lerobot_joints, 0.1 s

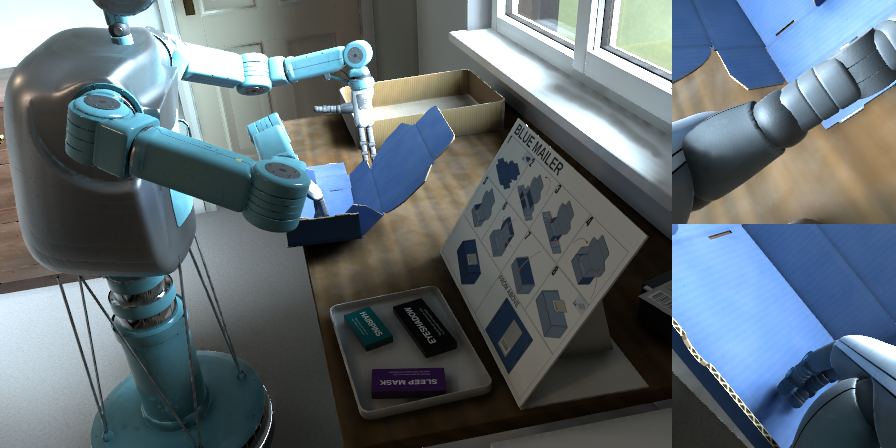R joints 81 25 -93 122 52 -90 90, 372 -39 781, -36 -4 -93, 92 13 -37, 65, tips 15 9 125, 22 89 125, 4 87 125. L joints 65 39 -41 69 67 -95 -65, 564 348 796, -6 41 -91, -12 90 42, 96, tips 122 -2 32, 27 -144 97, 5 -150 107. Torso joints 217. Base. Camera 415 -1221 1457, 3 86 -50, 99 -10 -10
{"right_j1.pos": 80.7, "right_j2.pos": 24.6, "right_j3.pos": -92.7, "right_j4.pos": 122.0, "right_j5.pos": 51.9, "right_j6.pos": -90.0, "right_j7.pos": 90.1, "right_grip.pos": 67, "right_thumb_x.pos": 15.1, "right_thumb_y.pos": 8.5, "right_thumb_z.pos": 124.6, "right_index_x.pos": 21.6, "right_index_y.pos": 88.6, "right_index_z.pos": 124.7, "right_middle_x.pos": 4.1, "right_middle_y.pos": 87.5, "right_middle_z.pos": 125.3, "left_j1.pos": 65.5, "left_j2.pos": 38.7, "left_j3.pos": -41.2, "left_j4.pos": 69.4, "left_j5.pos": 66.7, "left_j6.pos": -95.4, "left_j7.pos": -65.4, "left_grip.pos": 100, "left_thumb_x.pos": 122.3, "left_thumb_y.pos": -1.9, "left_thumb_z.pos": 31.9, "left_index_x.pos": 27.3, "left_index_y.pos": -143.6, "left_index_z.pos": 97.0, "left_middle_x.pos": 4.6, "left_middle_y.pos": -150.0, "left_middle_z.pos": 106.5, "t1.pos": 216.9, "forward.pos": 0.0, "left.pos": 0.0, "turn_left.pos": 0.0}

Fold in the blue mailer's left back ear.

{"right_j1.pos": 80.0, "right_j2.pos": 24.3, "right_j3.pos": -93.2, "right_j4.pos": 120.5, "right_j5.pos": 53.7, "right_j6.pos": -89.8, "right_j7.pos": 89.1, "right_grip.pos": 67, "right_thumb_x.pos": 15.1, "right_thumb_y.pos": 9.1, "right_thumb_z.pos": 124.7, "right_index_x.pos": 21.5, "right_index_y.pos": 88.5, "right_index_z.pos": 125.4, "right_middle_x.pos": 4.0, "right_middle_y.pos": 87.5, "right_middle_z.pos": 125.3, "left_j1.pos": 65.8, "left_j2.pos": 34.5, "left_j3.pos": -42.6, "left_j4.pos": 71.2, "left_j5.pos": 64.5, "left_j6.pos": -95.1, "left_j7.pos": -60.5, "left_grip.pos": 100, "left_thumb_x.pos": 122.0, "left_thumb_y.pos": -1.3, "left_thumb_z.pos": 30.6, "left_index_x.pos": 27.4, "left_index_y.pos": -143.6, "left_index_z.pos": 96.7, "left_middle_x.pos": 3.9, "left_middle_y.pos": -151.2, "left_middle_z.pos": 104.8, "t1.pos": 216.3, "forward.pos": 0.0, "left.pos": -0.1, "turn_left.pos": 0.0}
